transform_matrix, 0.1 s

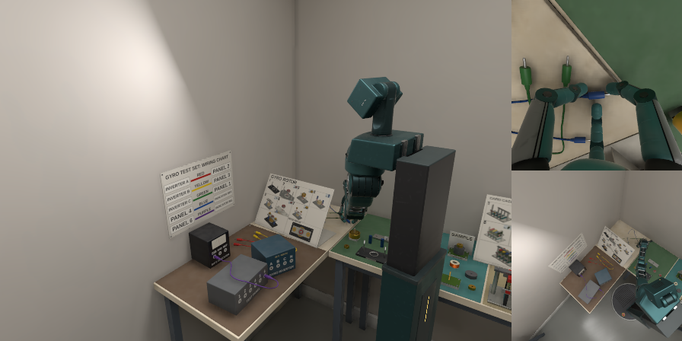R 423 -482 18, 0 0 -100, -46 89 0, 34, tips 0 -25 152, 22 13 153, -22 13 153. Base. Camera -456 961 867, 72 -62 -31, -67 -75 -4
matrix: -0.886 -0.464 0.001 0.423 -0.464 0.886 0.001 -0.482 -0.001 0.000 -1.000 0.018; gripper: 0.034; thumb: 0.000 -0.025 0.152; index: 0.022 0.013 0.153; middle: -0.022 0.013 0.153
base: 0.000 0.000 0.000

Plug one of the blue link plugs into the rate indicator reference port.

matrix: -0.886 -0.463 0.001 0.423 -0.463 0.886 0.000 -0.482 -0.001 -0.001 -1.000 0.014; gripper: 0.026; thumb: 0.000 -0.023 0.152; index: 0.019 0.011 0.152; middle: -0.019 0.011 0.152
